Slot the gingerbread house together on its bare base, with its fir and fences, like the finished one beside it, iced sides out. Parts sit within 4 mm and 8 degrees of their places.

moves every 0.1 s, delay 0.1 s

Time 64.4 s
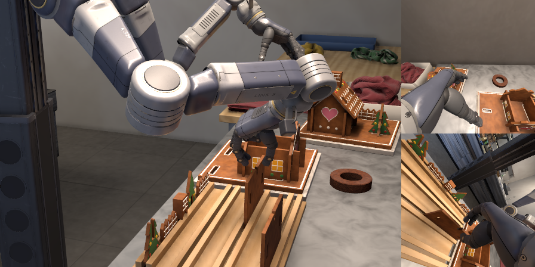C519 R527609510513593535406500534024t515528625i523567625m506567625r490540566l478539560e479558453 L554578612504586450400500493096t515512623i521394624m504394625r487393622l472396602e475588615

R499517500t500502499i501500500m500499500
R499515500t500506498i500498500m500497499r500500499l500500499
R499512500t499500500i500498500m500499500r500500501l501500500
R498506500t500503499m500498499r500501500
R498501500t501508498i499497499m500496499r500501498l500500498
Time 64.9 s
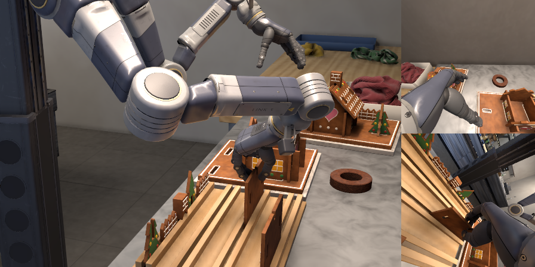C519 R527617510513593535406500535015t515533624i524563625m506563625r490540566l479539559e478562455 L554578612504586450400500493096t515512623i521394624m504394625r487393622l472396602e475588615

Rt500498500i500499500m500500501r499500500l500500501
Rt499495501m500501501r500499501l500500501
hold
Rt501509499i498493498m499493497
Rt501510499
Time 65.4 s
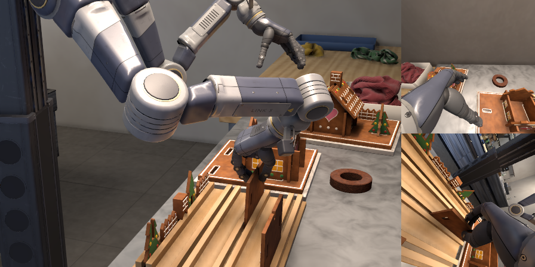C519 R527617509513593535406500535015t515532624i524562625m506562625r490540566l479539560e478562455 L554578612504586450400500493096t515512623i521394624m504394625r487393622l472396602e475588615

Rt501510498i498493497m499493496
Rt502512497i499493497m499493496
Rt502513496i499493497
Ri499493497m499493496
hold
hold
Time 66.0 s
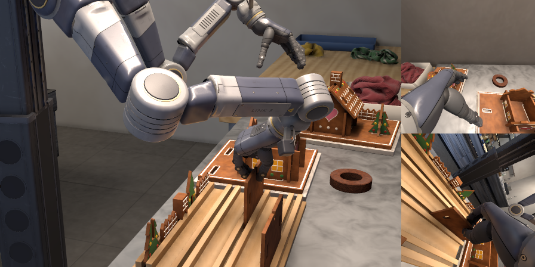C519 R527617509513593535406500535002t516539624i521556623m504556623r490540566l479539560e478562455 L554578611504586450400500493096t515512623i521394624m504394625r487393622l472396602e475588615

hold
hold
R499495500
R499490500
R499485500e504492496
R499482501
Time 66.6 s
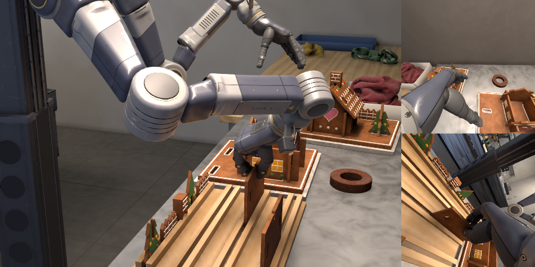C519 R527615509513593535406500534002t515539624i521556623m503556622r490540566l479539560e478561455 L554578611504586450400500493096t515512623i521394624m504394625r487393622l472396602e475588615

R499483500
R499487500
R499493500
hold
Rm501495497
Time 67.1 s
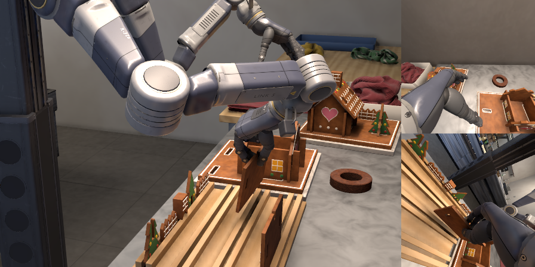C519 R527608509513593535406500535002t516538624i521556623m503554621r490540566l479539560e479559453 L554578612504586450400500493096t515512623i521394624m504394625r487393622l472396602e476588615

hold
R499497500
R499488501
R499476502500501500500
R500462506501504501500e508482494
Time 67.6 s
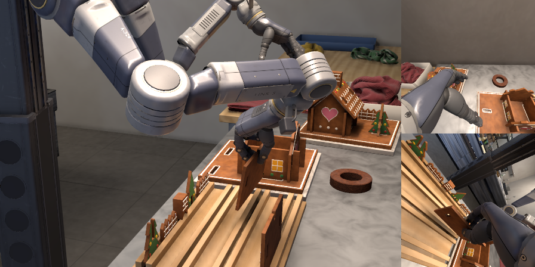C519 R527606510513593535406500535002t517538624i521556623m503554621r490540566l479539560e479558453 L554578611504586450400500493096t515512623i521394624m504394625r487393622l472396602e476588615

R502454511502507503500e511474492
R505456518503511504500e511481498
R507462524504515506500e509491504
R507472527505517506500e507498506
R507481527505517506500e504503506
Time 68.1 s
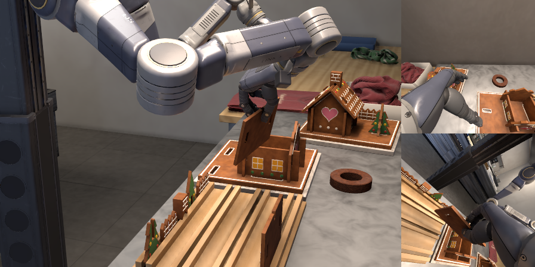C519 R530584517513592537414493550002t517538624i521556623m503554621r490540566l479539560e484549451 L554578611504586450400500493096t515512623i521394624m504394625r487393622l472396602e476588615

R507487527505517506500e503505506
R507491527505517506500e501511509
R507495526505517506500
R507497526505517506500
R508499527505517505500
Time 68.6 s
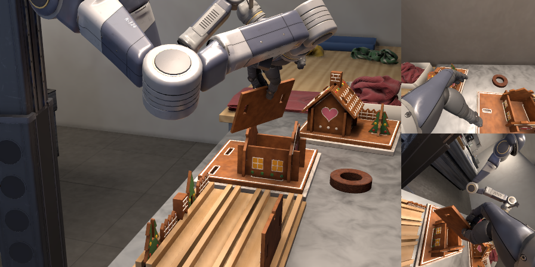C519 R535577533515590540436478574002t517538624i521556623m503554621r490540566l479539560e485553455 L554578612504586450400500493096t515512623i521394624m504394625r487393622l472396602e475588615

R508500527505518505500
R507500527506518503500
R506501527507517501500e493514504
R506503526508517501500e491515504
R506504525508517501500e490517506
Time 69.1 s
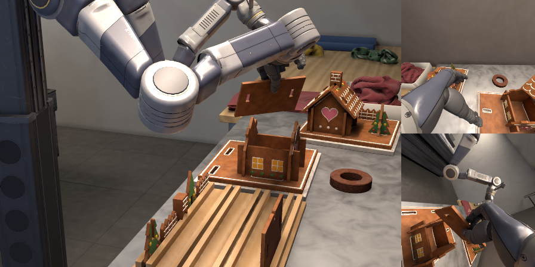C519 R540577548522587544466465587002t517538624i521556623m503554621r490540566l479539560e483560459 L554578612504586450400500493096t515512623i521394624m504394625r487393622l472396602e476588615

R505505524508517500500e489518507
R505507524508517500500e489518508
R505511523508518501500
R505514522508518501500
R504521519507517500500
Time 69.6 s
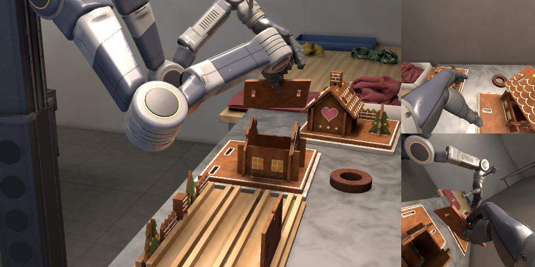C519 R545581562536581547497451587002t517538624i521556623m503554621r490540566l479539560e477570463 L554578612504586450400500493096t515512623i521394624m504394625r487393622l472396602e476588615

R501528515507516500500
R499533506505512500500e477521511
R497533497503507500500e478516507
R496525492
R496515492
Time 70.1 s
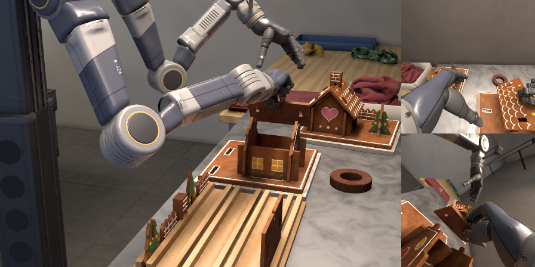C519 R547597568546576545518442579002t517538624i521556623m503554621r490540566l479539560e466581469 L554578612504586450400500493096t515512623i521394624m504394625r487393622l472396602e476588615

R497506495
hold
R499499499
hold
hold
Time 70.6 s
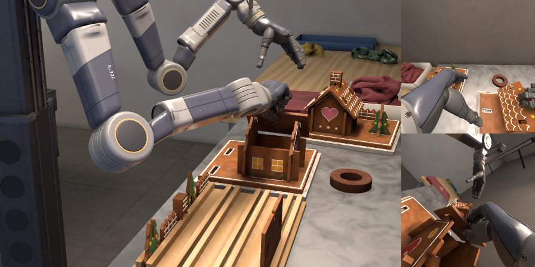C519 R546601566547576545519442579002t517538624i521556623m503554621r490540566l479539560e462583470 L554578612504586450400500493096t515512623i521394624m504394625r487393622l472396602e476588615

hold
R498499499
hold
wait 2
R498501498502499499500
R498502496503499499500
